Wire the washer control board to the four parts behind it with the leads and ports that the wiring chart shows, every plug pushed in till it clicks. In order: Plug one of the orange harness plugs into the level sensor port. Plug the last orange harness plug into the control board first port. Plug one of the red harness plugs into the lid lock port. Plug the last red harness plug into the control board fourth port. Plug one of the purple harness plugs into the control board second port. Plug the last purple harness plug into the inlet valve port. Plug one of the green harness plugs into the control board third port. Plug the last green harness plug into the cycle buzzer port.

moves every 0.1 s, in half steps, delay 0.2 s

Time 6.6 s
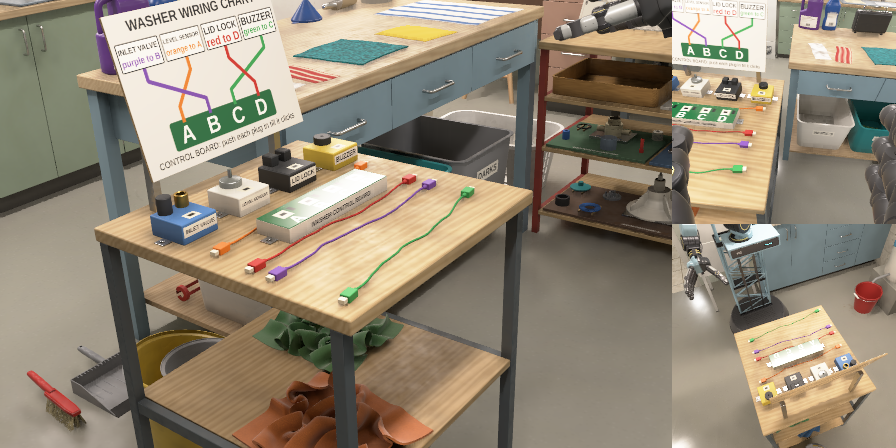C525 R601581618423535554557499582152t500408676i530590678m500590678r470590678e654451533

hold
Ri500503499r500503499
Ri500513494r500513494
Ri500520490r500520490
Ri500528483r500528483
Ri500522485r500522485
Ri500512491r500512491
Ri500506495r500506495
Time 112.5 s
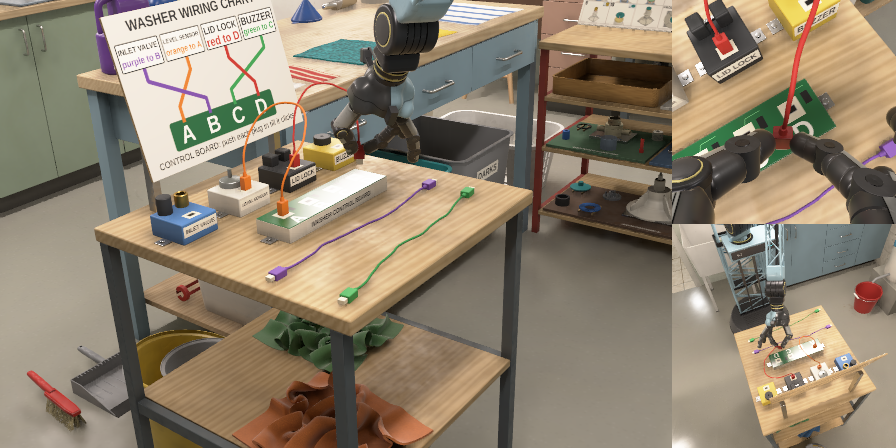C525 R502632620472584547593511535011t500480676i530595676m500515678r470595676e565489521

R499498524517472506500e561490589
R499500522515470506500e556498582
R499506524517468508500e552508583
R501516526519466511500e547518589
R501528522519466511500e541530590
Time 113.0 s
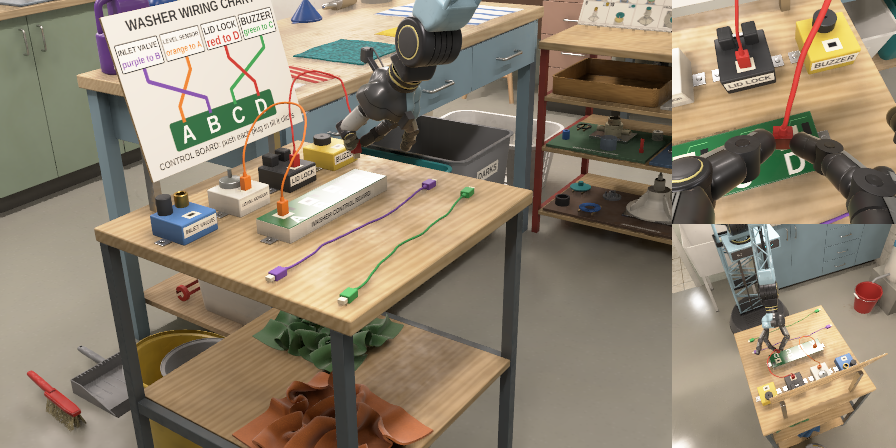C525 R501632625458575551581505559011t500480676i530595676m500515678r470595676e577486541

R500536514515470510500e530536579
R501536506511480507500e519536559
R502532502e505528537
R502524500e499520520
R500512500500498502500t500509497m500485494e499510510
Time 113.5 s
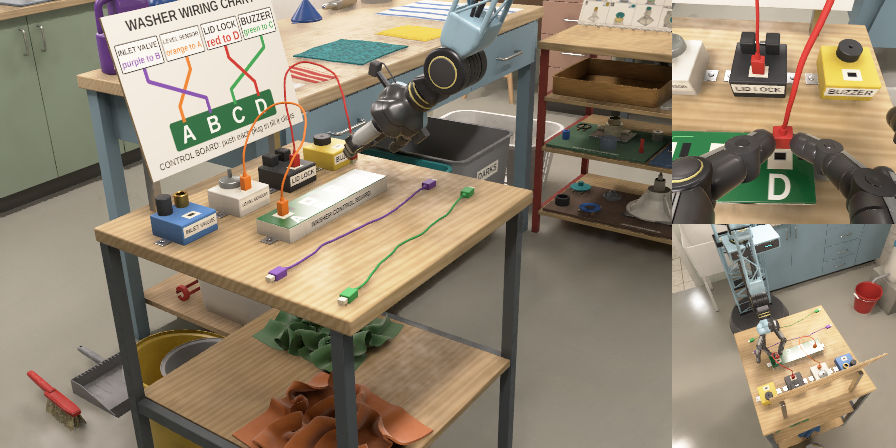C525 R501638630440564549563500578011t500481676i530595676m500515678r470595676e585493558

Rt500506498i500499500m500490496r500499501
Rt500505498i500501499m500492497r500501500
Ri500503498r500503499
Ri500505498r500504498
hold
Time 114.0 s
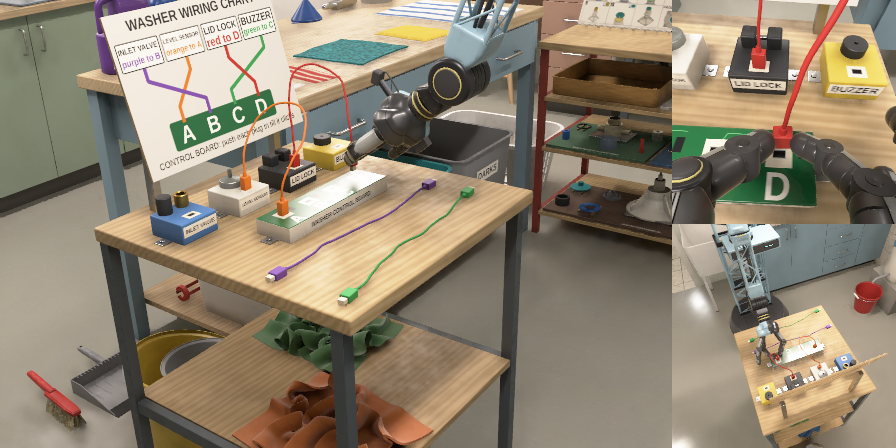C525 R501641630438562548562500579012t500480676i530594676m500515678r470595676e585495561

hold
hold
hold
R501502494500506500500i500501499r500501499
R501506490500510502500
R499510490500508502500m500491496
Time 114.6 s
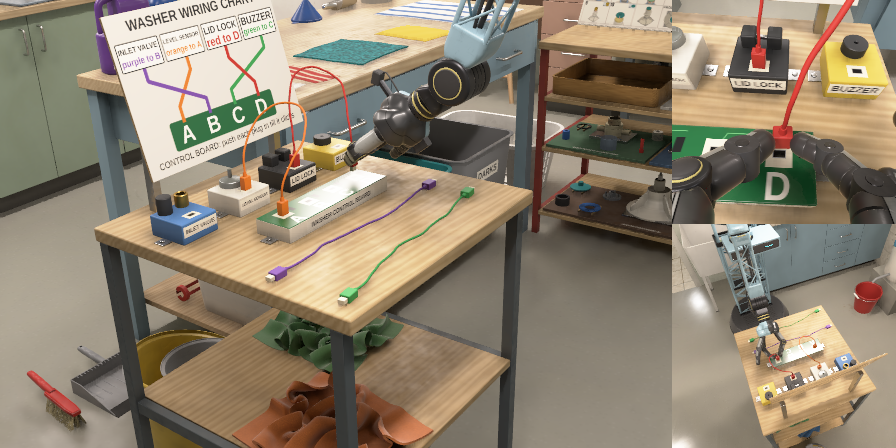C525 R501641630438562548562500579012t500480676i530599674m500516678r470599674e585495561

R502512498i500499501m500492497r500499500
R502512502i500499501r500500501
R500508500r500501500
R498506498i500501500
R500504500
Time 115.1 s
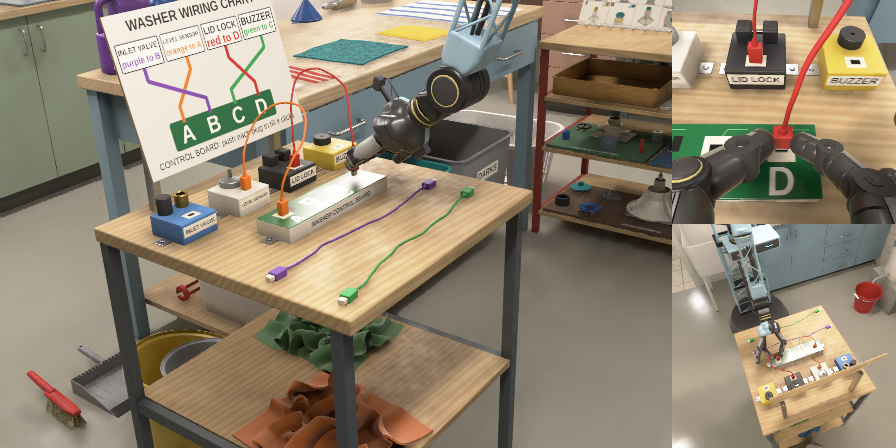C525 R501643629440562551566501576012t500480676i530599674m500516678r470599674e581496559

hold
hold
hold
hold
hold
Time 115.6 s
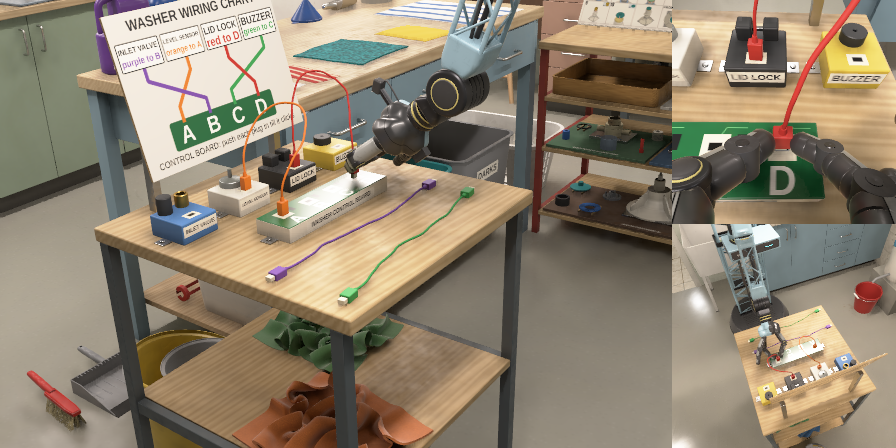C525 R501644629440562551565501576012t500480676i530601674m500516678r470600674e581497559

R500502500
Rt500507498m500488496r500499501
Ri500498500m500488495r500497501
R500502500t500509497i500498501m500485494r500496502
R500506500t500511496i500497501m500483493
R500508500t500513495i500496501m500481492r500498501
R500510502t500514494m500478490
R498512502t500515494i500498501m500476489
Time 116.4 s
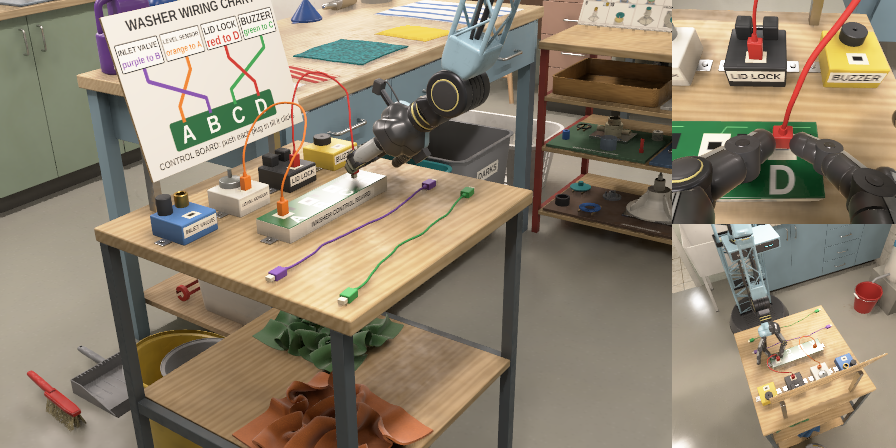C525 R501644629440562551565501576011t500480676i530599675m500515678r470597675e581498560

R498514502500500498500t500516494m500475488r500499500
R498516500t500515494
R498518500
R498518502
R498516502
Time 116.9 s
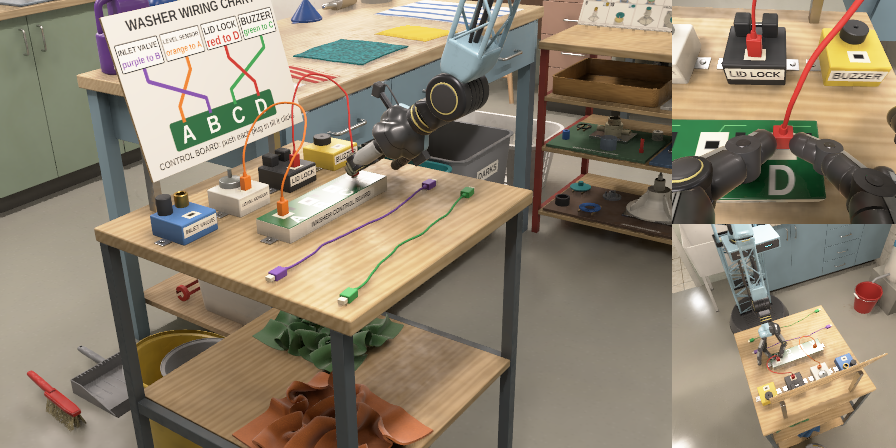C525 R501646629440562551566500575010t500481675i530595676m500515678r470595676e580499560

hold
R498510502
R498506502
R498504502
hold
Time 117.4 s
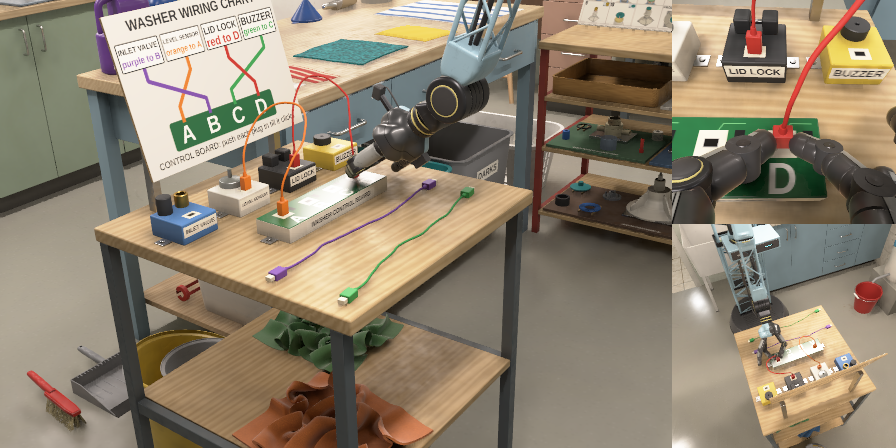C525 R501647629440562551566500576010t500481675i530595676m500514677r470595676e579499560

hold
Rt500508497m500487495
Rt500500499m500499500
Rt500499500m500501500
hold
Rt500499500m500501500
hold
Rt500495500i500502499m500505500r500502499
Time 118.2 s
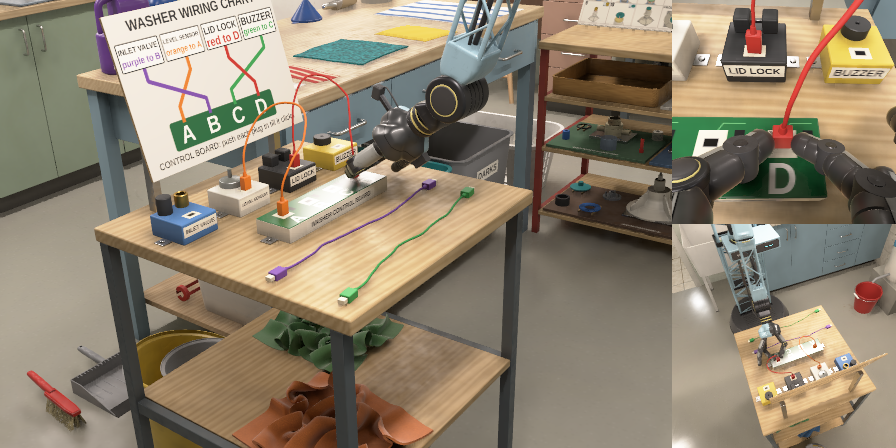C525 R501647629441562551566500576013t500479675i530595676m500516678r470595676e579499560

Rt500493500i500515492m500508500r500514492
Rt500492500i500520489m500508500r500520489
Rt500497500i500520488m500504500r500518490
Ri500516489r500513491
Rt500502500i500510492r500511492
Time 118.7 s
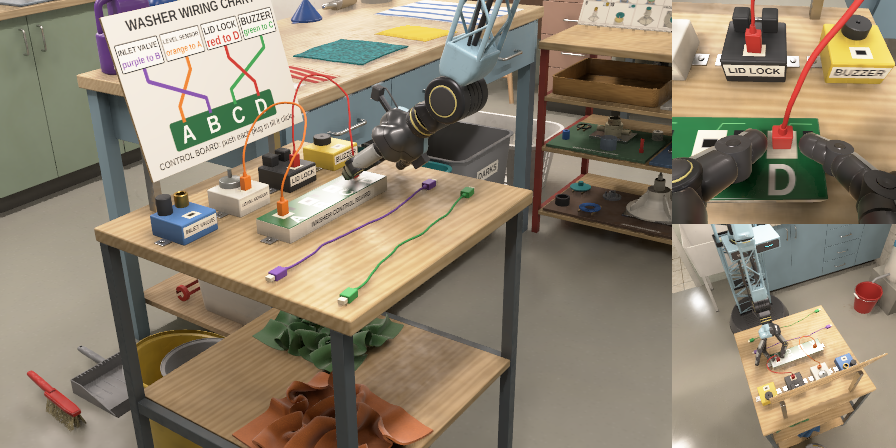C525 R501647629441562551566500576029t500472676i530610668m500524678r470610668e579500560

R502498496i500506494r500509493
R509492491i500504496
R516486484498502500500i500505496
R523480481i500503497
R532470472499500496500i500504496
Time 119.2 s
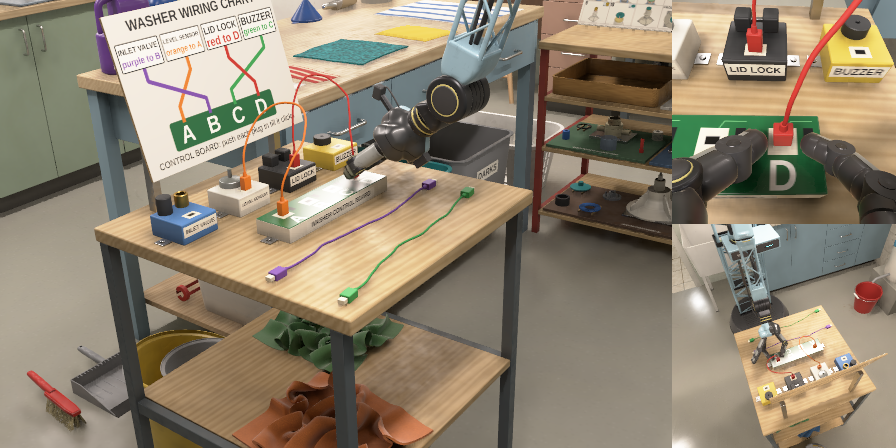C525 R502646628441562551566500575028t500473675i530620661m500525678r470624657e580499560

R546458460501498492500
R545444449507496489500
R529440445514492484500
R511440445519488478500
R493450447521486475500
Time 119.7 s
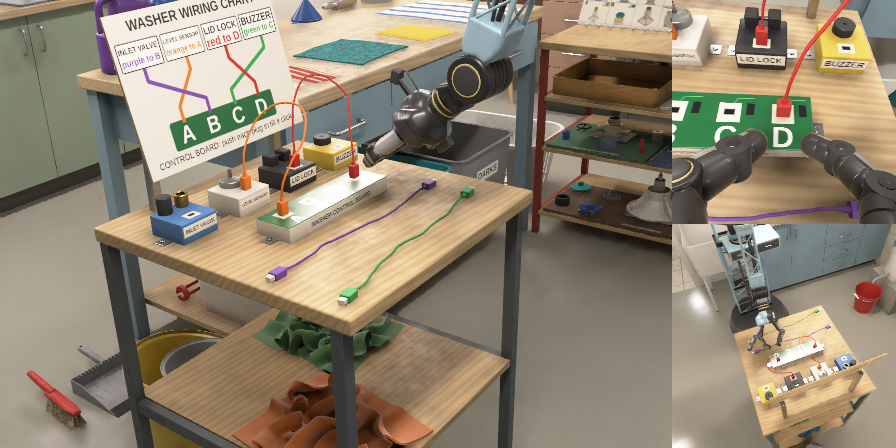C525 R512636618444564552564495576028t500474675i530625657m500525678r470624658e584488552

R479462447520484472500e479470413
R467472445518482472500e483478427
R463478445516480470500e483484431
R457484440517476466500e477490426
R455488440515476466500e473494426
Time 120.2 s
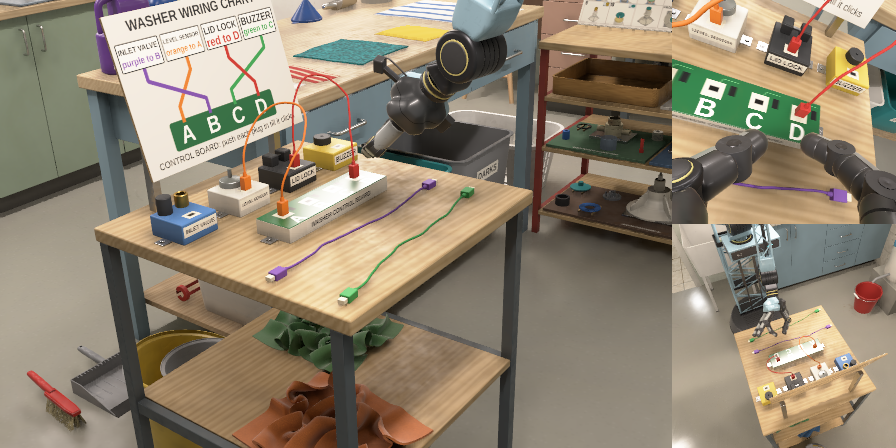C525 R508626605450567555548468582028t500474675i530625656m500525678r470624658e581477530

R462492449508478471500e476498434
R469496458503480476500e479500443
R472498464503482478500e477504443
R469498460501480476500e473508430
R459496444496470471500
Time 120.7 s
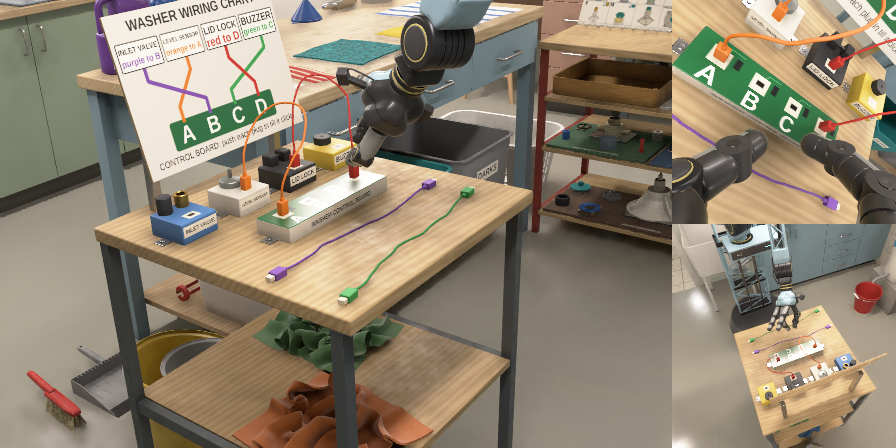C525 R500624592457573553523453585028t500474675i530625656m500525678r470624658e577476514

R450496433492460467500
R446498431486454470500
R448504431481454473500
R454508438474454483500e505502551
R454512436471454490500e508504578
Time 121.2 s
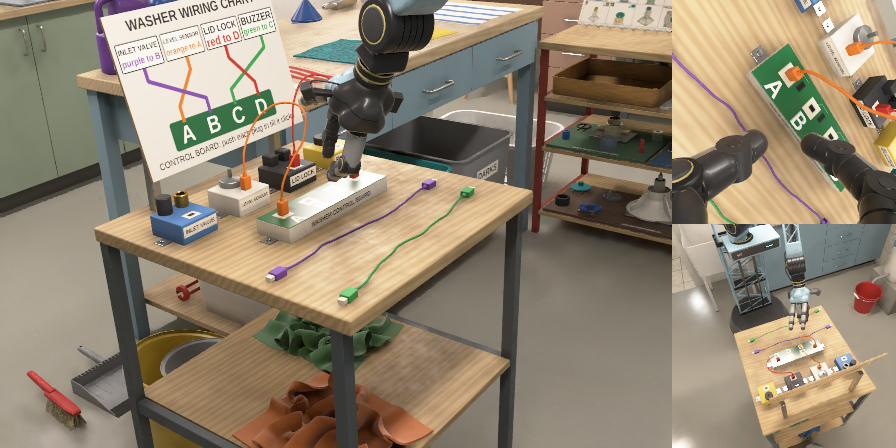C525 R487624575463587534481457588028t500474675i530625656m500525678r470624658e571478498

R453514440468454498500e510510592
R455518444465456506500e502520591
R455530444462460511500e490536590
R457544444459464517500e480552592
R462562453457470521500e474570606
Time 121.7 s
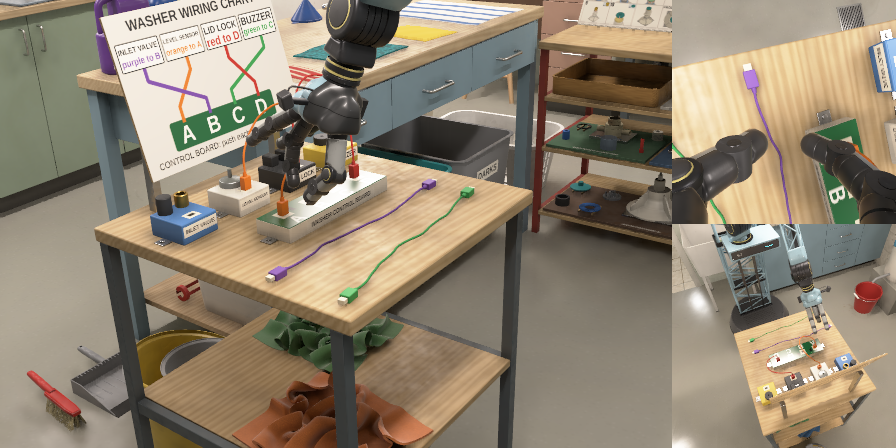C525 R477627560463593501447478582028t500474675i530625656m500525678r470624658e571481513

R470574466457480521500
R482572482464490515500e489578616
R493562493474498511500
R500536498
hold
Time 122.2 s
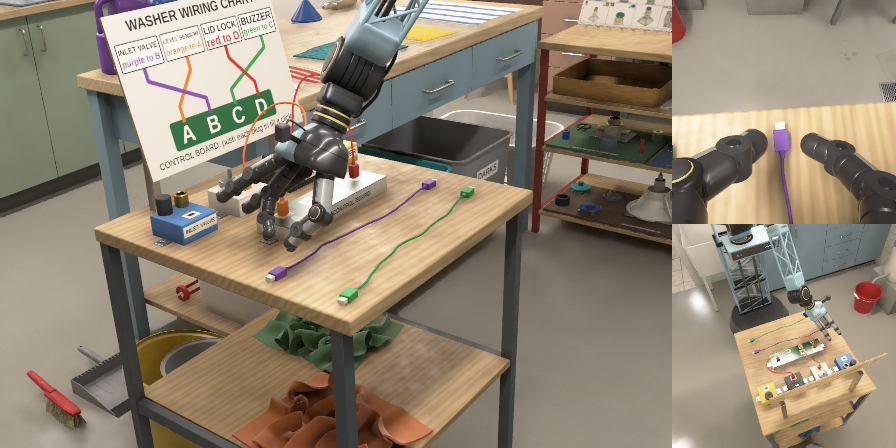C525 R468644547455580461430496572028t500474675i530625656m500525678r470624658e564497537

hold
R502500502498502500500
hold
hold
R498518500
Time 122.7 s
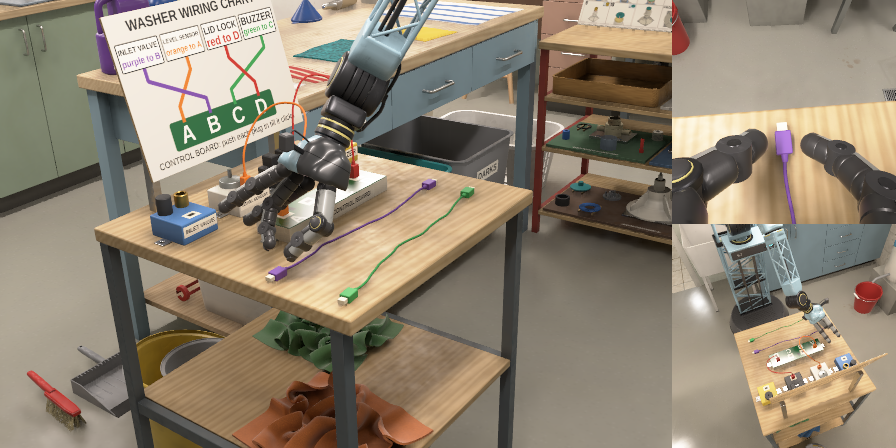C525 R468647547453578458431498573028t500474675i530625656m500525678r470624658e564502543

R496534501500502500500
R496542503
R498532504
R502524502
R502516500
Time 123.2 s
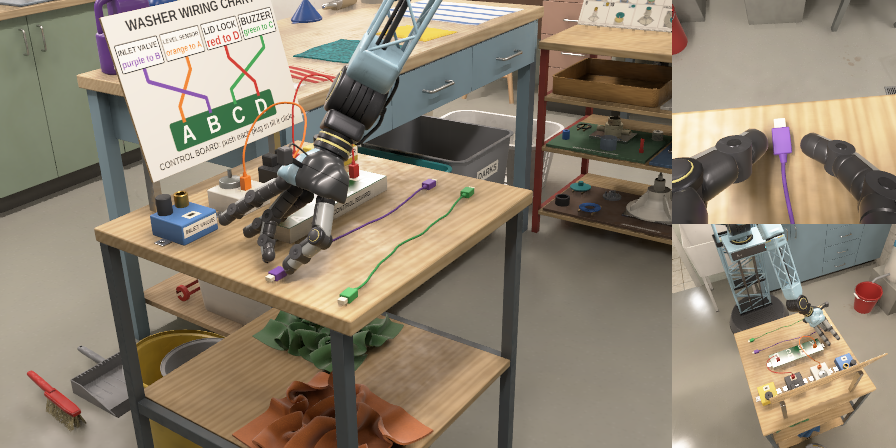C525 R467653548453578458432499573028t500474675i530625656m500525678r470624658e562506545

R500508500
hold
Rt500499501
hold
Rt500500501m500499500
